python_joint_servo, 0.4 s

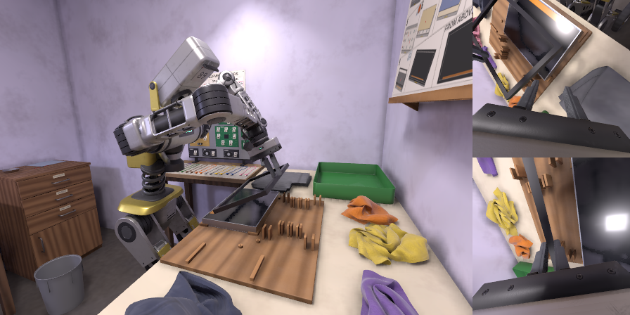R joints 108 12 -103 103 -101 80 10, 453 11 174, 44 -4 -90, -89 12 -44, 13. L joints -19 147 -19 122 -160 -37 151, 362 270 159, 18 -55 -81, -24 78 -58, 48. Torso joints 357. Base. Camera 551 -804 401, -28 94 -20, 96 28 -4
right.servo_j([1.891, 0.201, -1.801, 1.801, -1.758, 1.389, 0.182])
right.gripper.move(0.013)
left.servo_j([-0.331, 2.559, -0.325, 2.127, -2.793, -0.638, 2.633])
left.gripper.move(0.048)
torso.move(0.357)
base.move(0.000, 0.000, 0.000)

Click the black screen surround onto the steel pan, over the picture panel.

right.servo_j([1.741, 0.211, -1.779, 1.698, -1.583, 1.356, 0.040])
right.gripper.move(0.000)
